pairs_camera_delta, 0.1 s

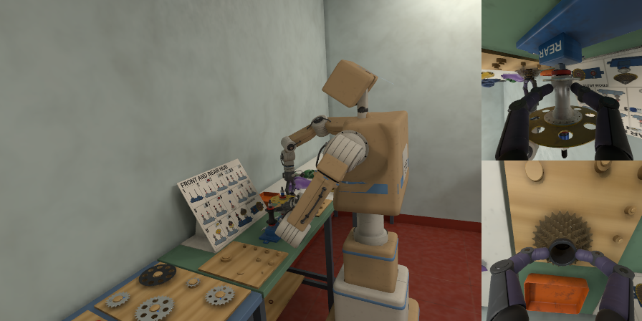R 292 201 1712, 11 97 20, -46 23 -86, 37, tips 0 -26 130, 0 28 130. L 210 232 1434, -22 26 94, -95 16 -26, 27, tips 0 22 146, 0 -21 147. Base. Camera 1426, -11 -97 -20

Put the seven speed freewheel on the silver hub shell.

R: position x=-5 y=-27 z=-12 rotation rx=-0.1 ry=-1.7 rz=-0.5 grip=-15 thumb thumb_x=+0 thumb_y=+13 thumb_z=-7 index index_x=+0 index_y=-22 index_z=-11 | L: position x=+0 y=+0 z=+0 grip=-6 thumb thumb_x=+0 thumb_y=-4 thumb_z=+0 index index_x=+0 index_y=+4 index_z=-1 | base forward=+0 left=+0 turn_left=+0.0
